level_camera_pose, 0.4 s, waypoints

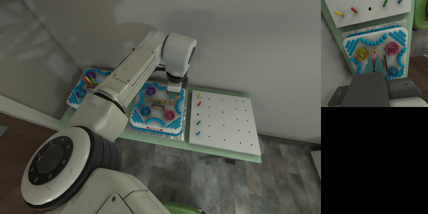R 54 442 276, 0 100 0, -18 0 -98, 8. Base. Head 10 64. Camera 579, 0 90 44, 100 0 0
R514610319500600500482500402008 B500500500 E500500

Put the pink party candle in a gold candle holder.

R514613319500600500483500401008
